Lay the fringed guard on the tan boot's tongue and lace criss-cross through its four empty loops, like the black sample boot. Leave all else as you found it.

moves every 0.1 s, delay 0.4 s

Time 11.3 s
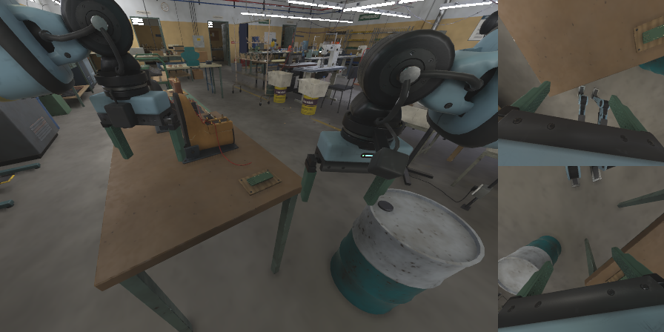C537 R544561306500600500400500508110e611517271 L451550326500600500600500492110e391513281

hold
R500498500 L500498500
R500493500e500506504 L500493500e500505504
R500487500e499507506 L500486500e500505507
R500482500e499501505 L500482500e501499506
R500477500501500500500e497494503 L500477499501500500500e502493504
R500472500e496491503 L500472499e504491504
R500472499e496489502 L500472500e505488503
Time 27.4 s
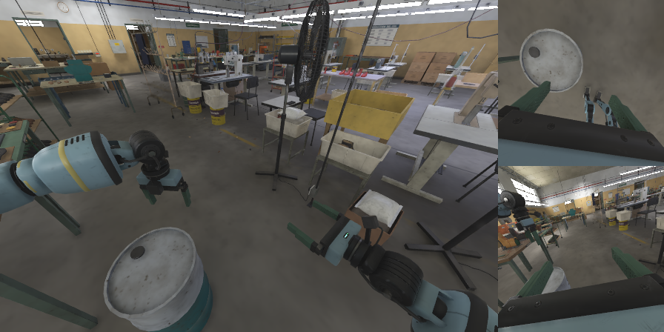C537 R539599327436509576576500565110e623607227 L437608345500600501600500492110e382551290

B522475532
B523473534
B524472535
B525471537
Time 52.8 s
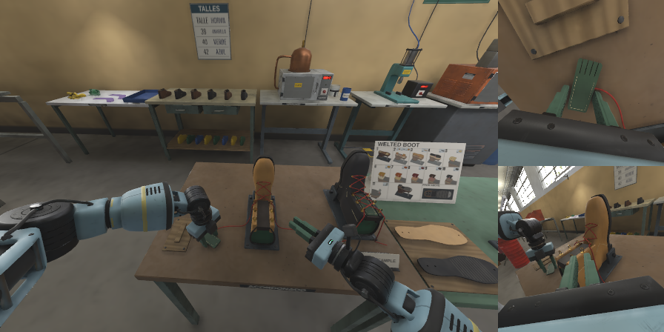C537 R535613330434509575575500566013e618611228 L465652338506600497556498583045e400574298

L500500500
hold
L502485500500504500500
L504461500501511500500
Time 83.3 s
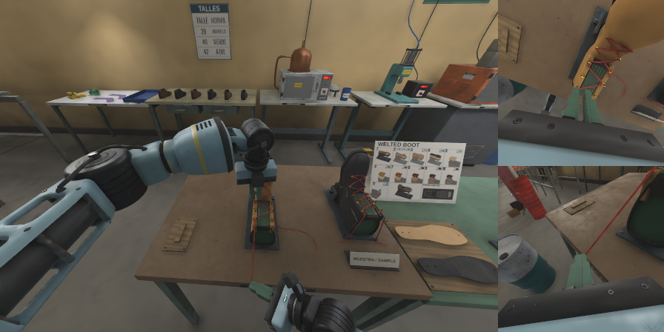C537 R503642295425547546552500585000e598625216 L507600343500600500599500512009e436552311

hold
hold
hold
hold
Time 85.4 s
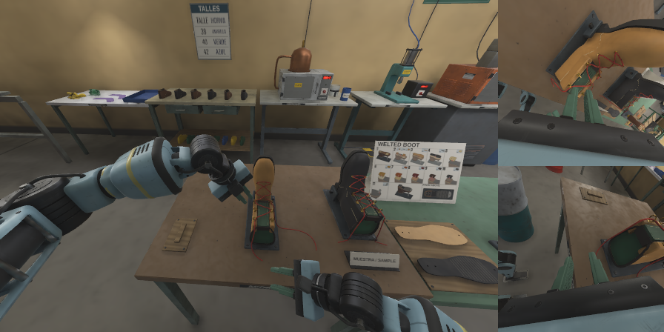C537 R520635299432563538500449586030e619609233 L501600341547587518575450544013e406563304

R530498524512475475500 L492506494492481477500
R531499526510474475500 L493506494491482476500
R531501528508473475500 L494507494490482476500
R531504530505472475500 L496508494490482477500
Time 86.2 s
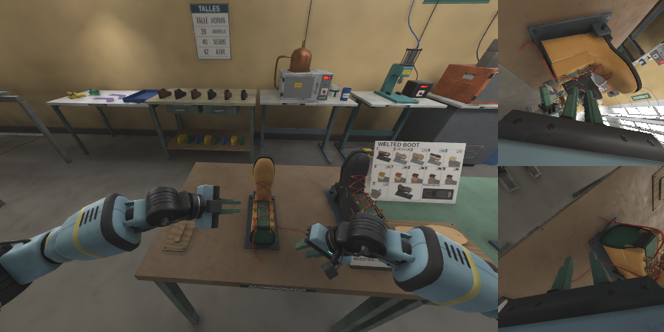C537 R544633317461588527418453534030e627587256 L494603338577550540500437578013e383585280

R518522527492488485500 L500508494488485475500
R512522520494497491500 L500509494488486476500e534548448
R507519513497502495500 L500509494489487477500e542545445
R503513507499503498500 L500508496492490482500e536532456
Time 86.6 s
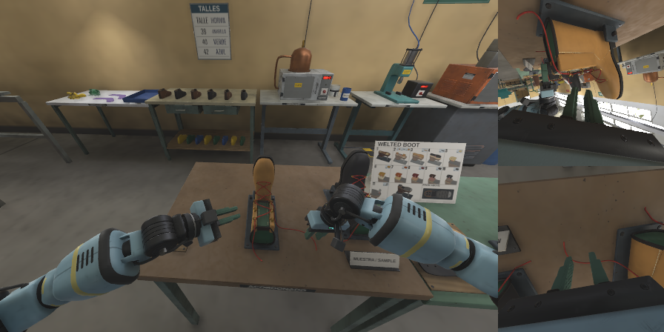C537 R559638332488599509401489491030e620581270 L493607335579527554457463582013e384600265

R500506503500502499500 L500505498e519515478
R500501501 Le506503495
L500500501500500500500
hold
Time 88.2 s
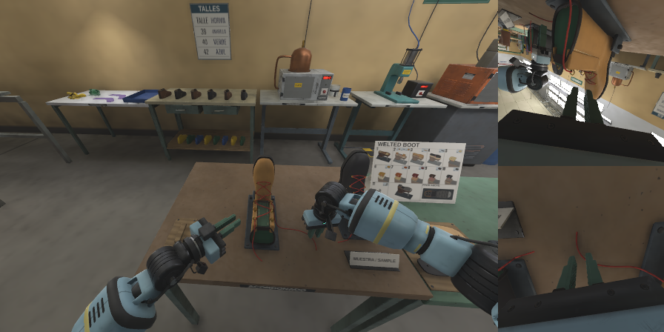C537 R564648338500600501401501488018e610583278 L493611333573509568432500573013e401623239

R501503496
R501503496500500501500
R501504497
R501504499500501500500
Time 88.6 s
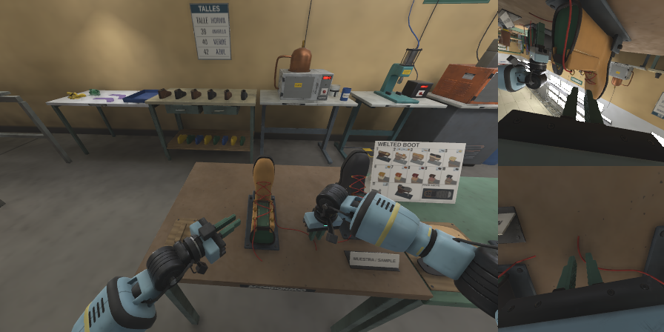C537 R564649336501600500401500489018e611583277 L493611333573509568432500573013e401623239

R501505499
R500505500
R500506500
R500506500
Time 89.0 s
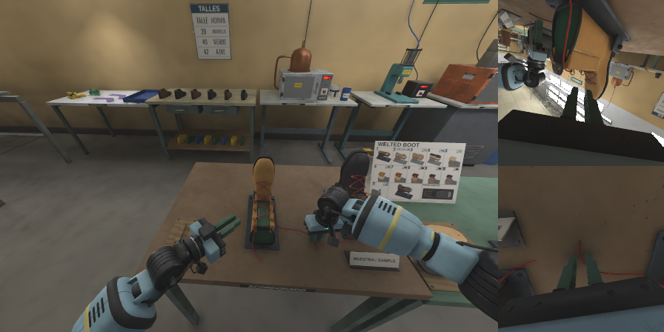C537 R565651335500600500401500490018e612584276 L493611333573509568432500573013e401623239

R500506500
R500505500
R500500500
hold
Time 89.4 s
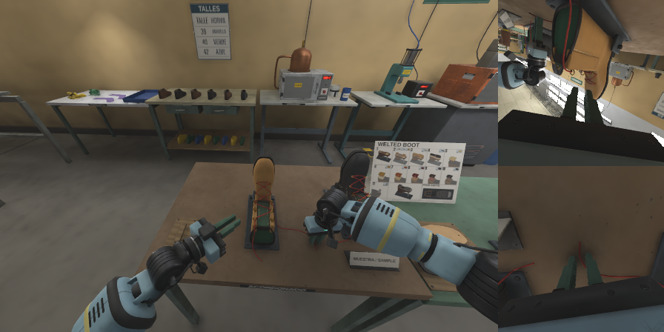C537 R565653335500600500400500490018e612585276 L493611333573509568432500573013e401623239

hold
hold
hold
hold
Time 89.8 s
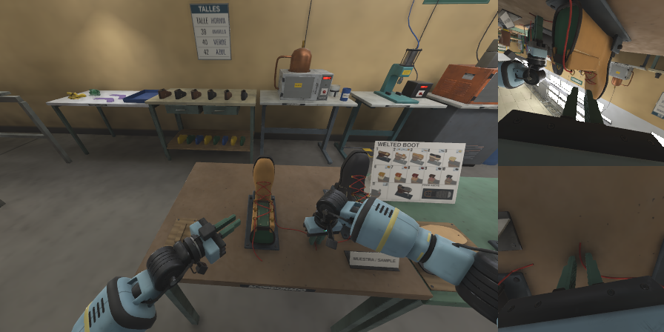C537 R565654335500600500400500490018e612585276 L493612332573509568432500573013e401623239

R500500500500500500492
hold
R500500500500500500496
hold
R500500500500500500497
hold
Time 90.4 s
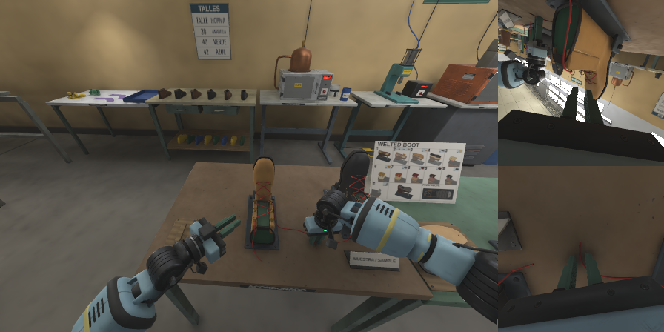C537 R565654335500600500400500490011e612585276 L493611333573509568432500573013e401623239

R497492500500503500500
R492472501500510500500 L502501502
R486455503500516500500 L504502504
R481449505500519500500 L504502504
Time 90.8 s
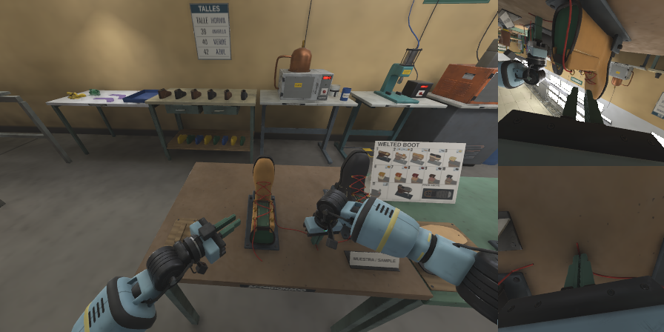C537 R565654335500600500400500490002e612585276 L493611333573509568432500573013e401623239

R477452507500519500500 L503503504
R474453509500519500500 L503502504
R470457510499519500500 L504502504
R465461513500519500500 L504502504
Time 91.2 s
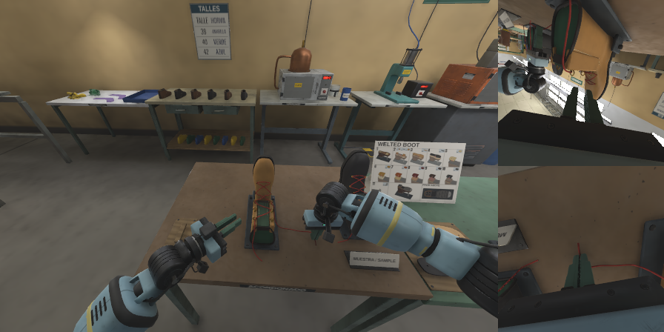C537 R562643336500600500400500504002e612582278 L494612333573509568432500574013e402623240

R461467514500519500500 L504502504
R457473514500519501500 L504502503
R453481514500519500500e459484521 L504502503
R450489513500518500500e456484518 L504502504
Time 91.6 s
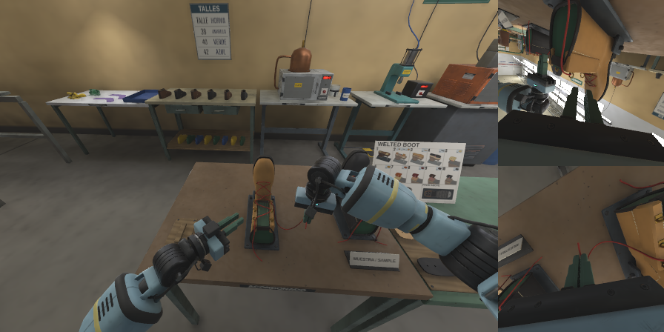C537 R551623339500600500405500532002e605575286 L495613335573509568432500574013e404624241

R454495512500515500500 L503502504
R466500512500509500500 L504501504
R478504512 L504502503
R485505512 L504502504
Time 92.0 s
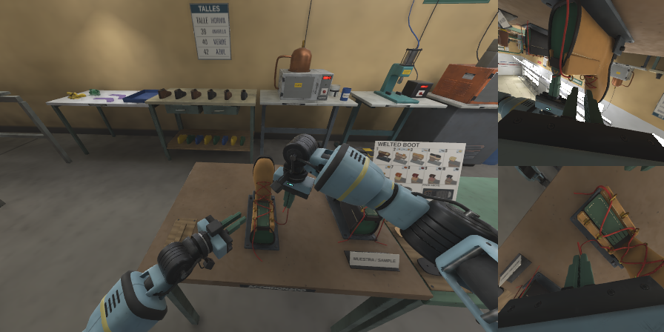C537 R532611345500600500418500558002e589569295 L497613336573509568432500574013e406624242

R488506510 L503502503
R492507506 L502501502
R496506503
hold
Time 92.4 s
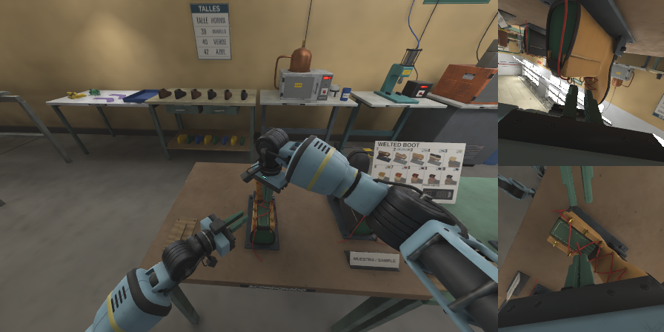C537 R517611351500600500428501569002e573566299 L499614338573509568432500574013e408625244

hold
hold
hold
hold
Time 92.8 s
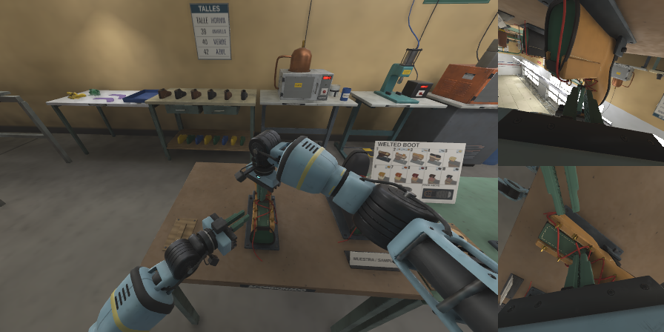C537 R514613354500600500428500569002e568566300 L500615339573509568432500574013e409625245

hold
hold
hold
R499505499500502500500
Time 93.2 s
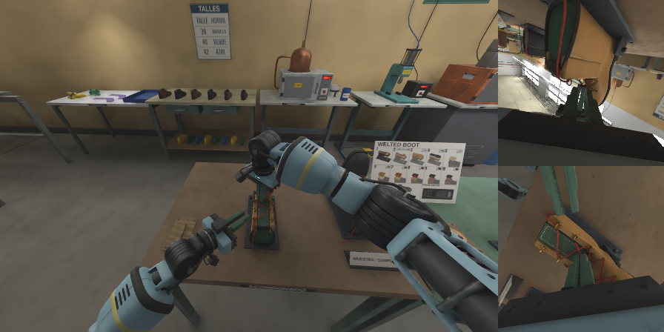C537 R513613354500600500427500569002e567566300 L500615339573509568432500574013e408625245

R499510499500504501500 L501500501500501500500
R500512499500504501500
R501509500500504500500 L501500502
R500505500 L502501501
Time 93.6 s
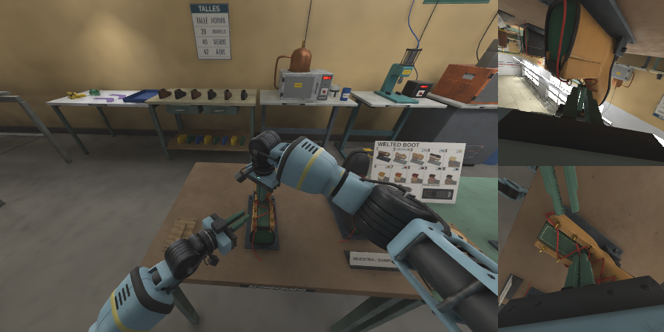C537 R513613354500600500427500569002e567566300 L500615339573509568432500574013e408625245

L502501501
L501501501
L501500501
R500500498 L502500501
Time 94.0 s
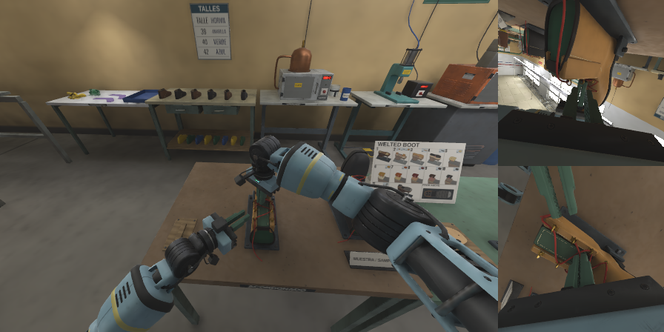C537 R513618353500600500432500573002e568568299 L500615340574509567433500574013e408625246

R500500496 L502500502
R500500495
R499500494 L501500501
R497501494500501500500 L501501501
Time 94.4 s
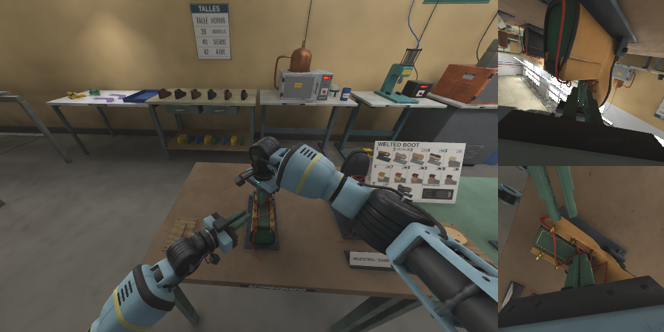C537 R513618353500600500432500573002e568568299 L501615340574509567433500574013e409625247

R495501495 L501500502
R495501496500501500500 L501500502
R496501496500501500500 L501500501
R498501497
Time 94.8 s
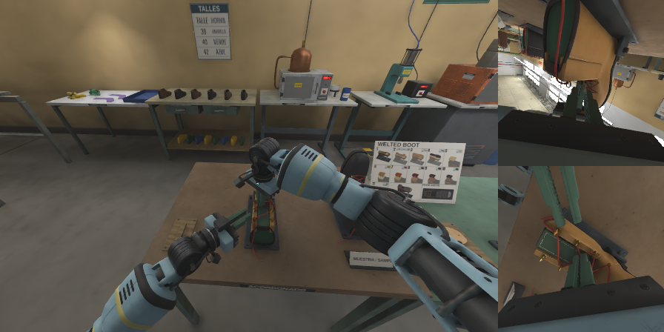C537 R513618351500600500432500573002e569569299 L501615341574509567433500574013e409625247

L501500500
hold
hold
hold
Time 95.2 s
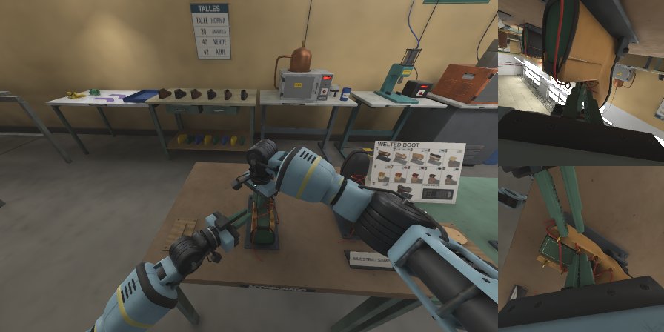C537 R511618349500600501433499574002e569570299 L502615341574509567433500574013e410625248

hold
L500500501
L504500504
L508500506
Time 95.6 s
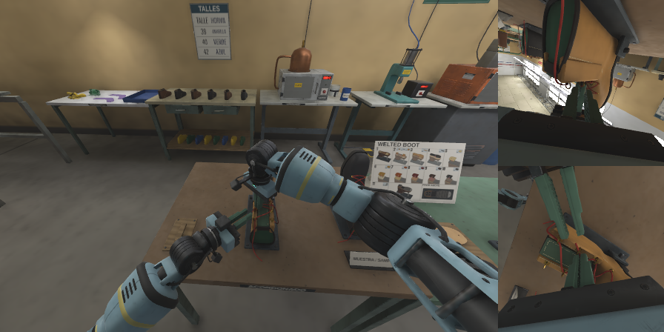C537 R511618349500600501433499575002e569570299 L502615341574509567433500574013e410625248

L510500507
L509501508
hold
hold
hold
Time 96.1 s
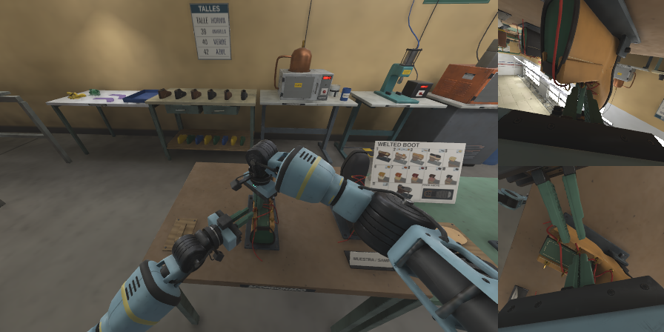C537 R511618349500600501433499575002e569570299 L504615343574509567433500574013e412625249

L500500500
L500500500500500500495
hold
L500500500500500500497
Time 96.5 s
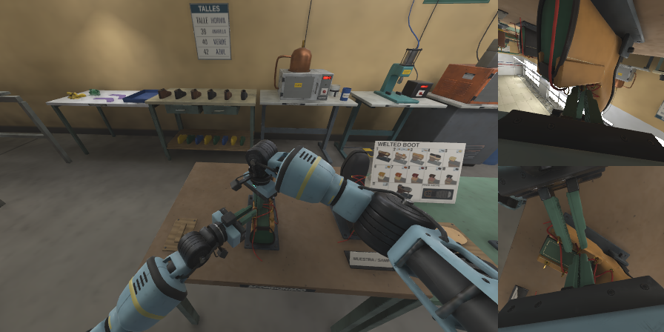C537 R511618349500600500433500574002e569570299 L506615345574509567433500574013e414625251

L500500500500500500497
hold
L499500499
hold
hold
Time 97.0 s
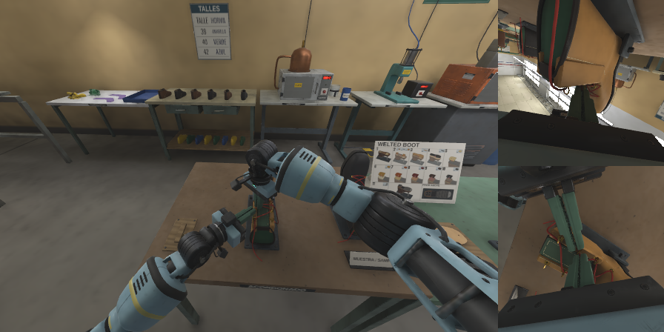C537 R511618349500600501433500574002e569570299 L506615345574509567433500574003e414625251

R499500500500501500500
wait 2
R499500500500500500513 L498500499
hold
R500500499
hold
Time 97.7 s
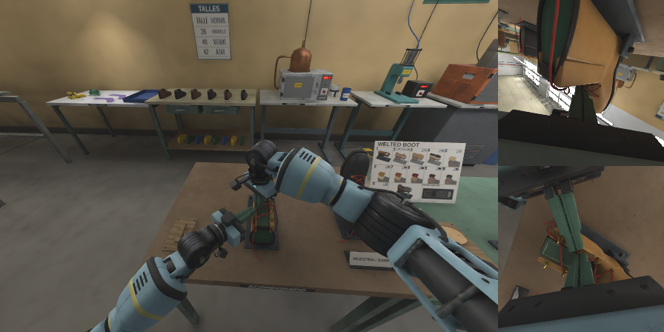C537 R511618349500600500434500575002e568570299 L506615345574509567433500574001e414625251

R500499500 L500500499
R499494499499500502500 L497499497
R497488498498500503500 L493498494
R495487496497500503500 L491496492
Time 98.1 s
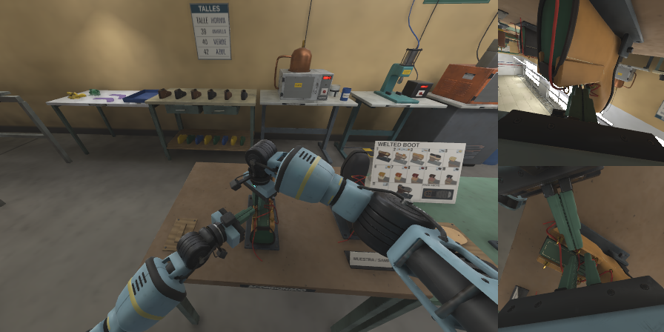C537 R511618349500600500434500575015e569570299 L505615345574509567433500574001e414625251

R493490493497500502500 L490496491
R491494492497500502500 L489497491
R489497491497500503500 L490497491
R489502491497500503500
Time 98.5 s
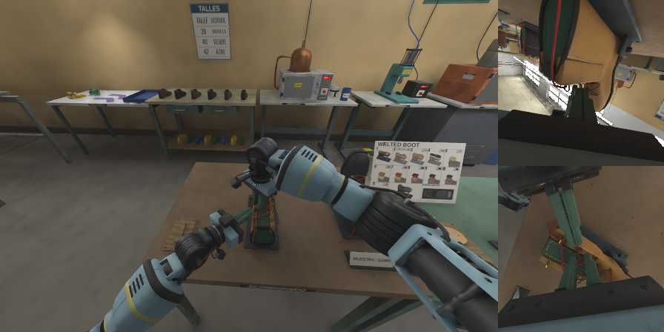C537 R510617349498600500434499575015e569569299 L504615344574509567433500574001e412625249

R490507492498500503500 L498499498
R493511495498500503500
R496513497497500503500
R498509498
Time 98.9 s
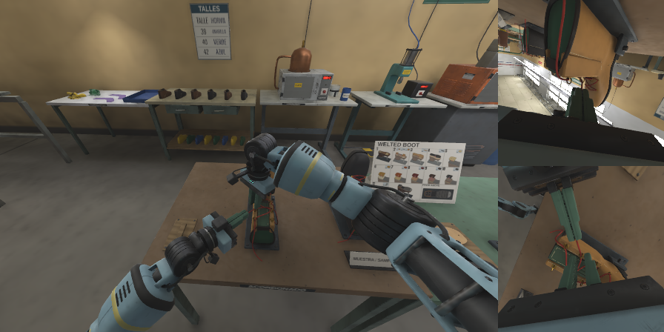C537 R506613345494600495434500575015e568568299 L500613339574509567433500574001e408625246

hold
hold
hold
hold
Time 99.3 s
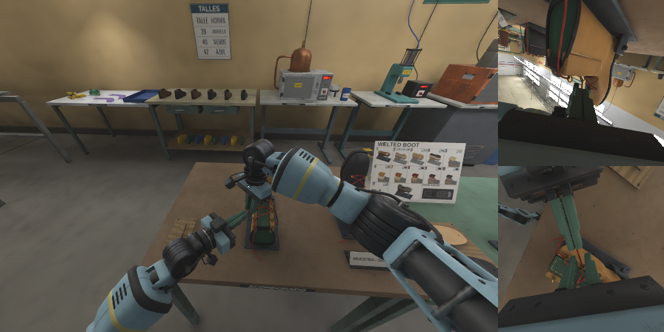C537 R503617343489599491434500575015e567572298 L499613339574509567433500574001e408625245

R501500500500500500494
hold
R500500500
hold
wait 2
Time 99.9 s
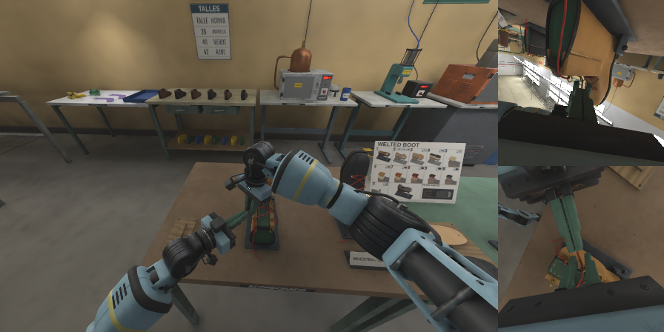C537 R503618343489599491434500575015e567572298 L499613339574509567433500574001e408625245

R500500500500500500497
hold
R500500500500500500497
hold
hold
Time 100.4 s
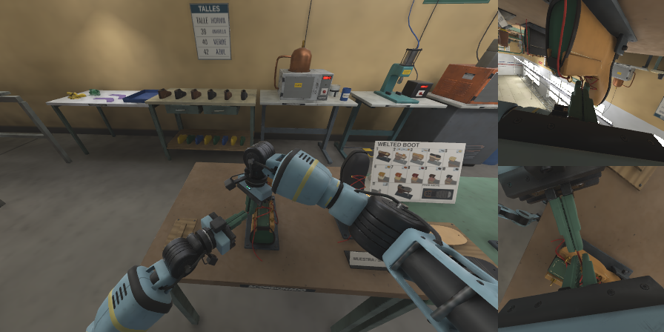C537 R503618343489599490434500575007e567572298 L499613339574509567433500574001e408625245

hold
hold
hold
L500500500500500500515
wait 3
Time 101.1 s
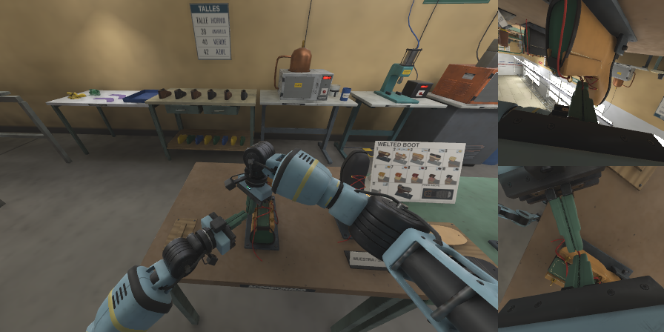C537 R503618343489599490434500575001e567572298 L499613339574509567433500574001e408625245

L498500497
L494500491
R502496500501496500500 L494500486
R504490499501489500500 L498500484
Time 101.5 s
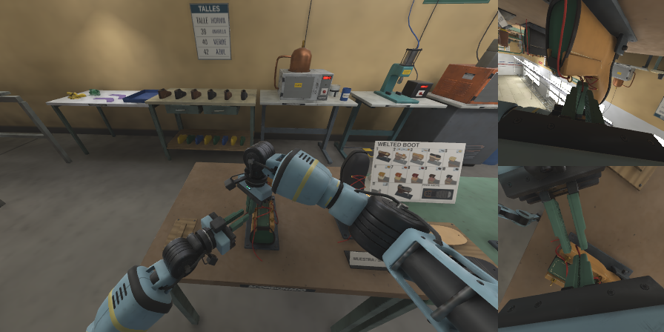C537 R503618343489599490434500575001e567572298 L499613339574509567433500574016e408625245

R507488499502480500500 L504500484e507506483
R510491499503471500500 L509500486e513507484
R512495500504465499500 L512501488e517508485
R512497501505463499500 L514501490e521508486
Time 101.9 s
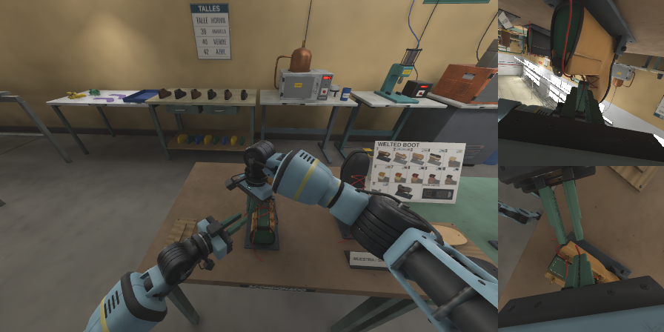C537 R504616343489599491431499572001e568572298 L497613335574509567433500574016e406625242

R511501500504463499500 L515502492e523508488
R512501500504463500500 L516501495e524507491
R512502501504463500500 L517502498e526507493
R511503503504463499500 L518503501e526505496
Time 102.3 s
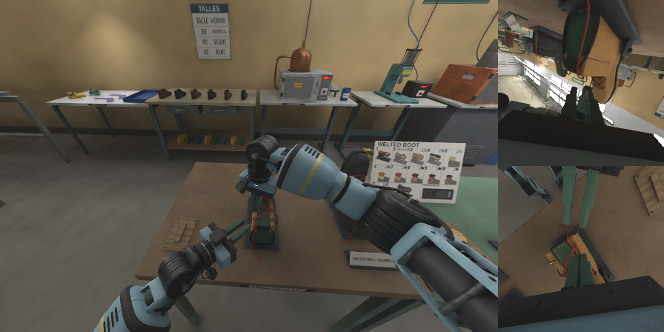C537 R508613343494599492406497535001e570568299 L501613329574509567433500574016e411627235

R511505504504464499500 L517503504
R510506505504467500500 L515502507
R508507505503475500500 L511503507
hold
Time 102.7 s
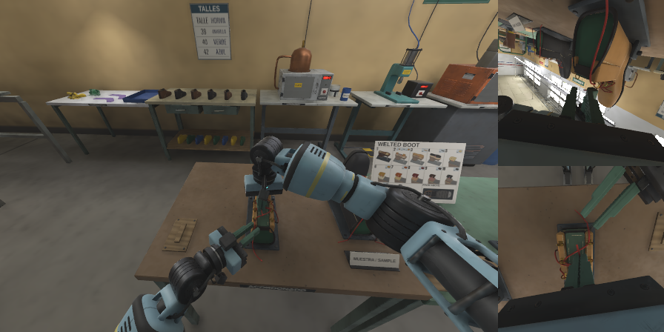C537 R513614343498600495402497480001e574567299 L508614327574509567433500574016e421630231

R500500500500497500500
hold
L500500500
hold
